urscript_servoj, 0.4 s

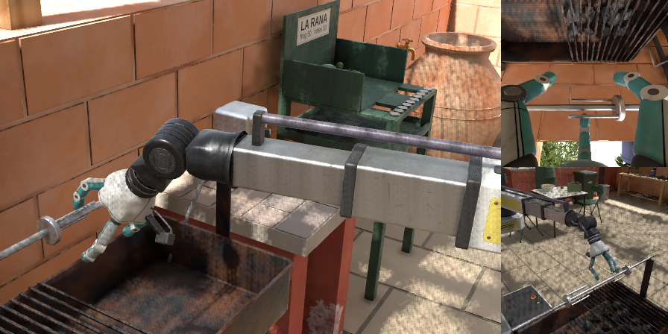R joints 78 129 139 -10 -50 -44, 199 -852 1033, 0 -65 -76, 87 -38 33, 95, tips 0 -56 146, 49 28 146, -47 27 147. Torso joints 740. Camera 887 -151 1580, -79 -47 -41, -52 85 4
servoj([1.3595, 0.129, 0.139, -0.1743, -0.8793, -0.7740])
rq_move(85)
set_thumb([0.000, -0.056, 0.146])
set_index([0.049, 0.028, 0.146])
set_middle([-0.047, 0.027, 0.147])
set_torso([0.740])

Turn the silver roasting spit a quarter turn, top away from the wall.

servoj([1.3580, 0.127, 0.138, -0.1877, -0.8539, -0.7659])
rq_move(90)
set_middle([-0.043, 0.025, 0.147])
